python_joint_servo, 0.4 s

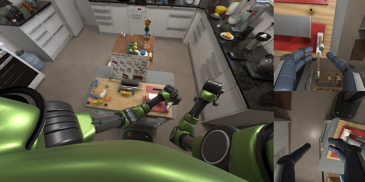R joints 25 4 124 -28 -97 -144, 428 -444 1163, 0 0 -100, -30 95 0, 46, tips 0 -32 145, 12 31 147, -12 31 147. L joints -50 24 74 28 -68 133, 423 -256 1035, 0 0 -100, -5 -100 0, 35, tips 0 27 145, 12 -25 146, -12 -25 146. Torso joints 839. Base. Head 8 62. Camera 98 6 1825, 46 6 -88, 13 -99 0
right.servo_j([0.444, 0.069, 2.157, -0.493, -1.688, -2.515])
right.gripper.move(0.046)
right.move_thumb(0.000, -0.032, 0.145)
right.move_index(0.012, 0.031, 0.147)
right.move_middle(-0.012, 0.031, 0.147)
left.servo_j([-0.868, 0.416, 1.283, 0.487, -1.191, 2.328])
left.gripper.move(0.035)
left.move_thumb(0.000, 0.027, 0.145)
left.move_index(0.012, -0.025, 0.146)
left.move_middle(-0.012, -0.025, 0.146)
torso.move(0.839)
base.move(0.000, 0.000, 0.000)
head.move(0.133, 1.081)

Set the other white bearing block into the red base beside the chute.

left.servo_j([-0.925, 0.380, 1.550, 0.427, -1.377, 2.487])
left.gripper.move(0.036)
left.move_index(0.012, -0.026, 0.146)
left.move_middle(-0.012, -0.026, 0.146)
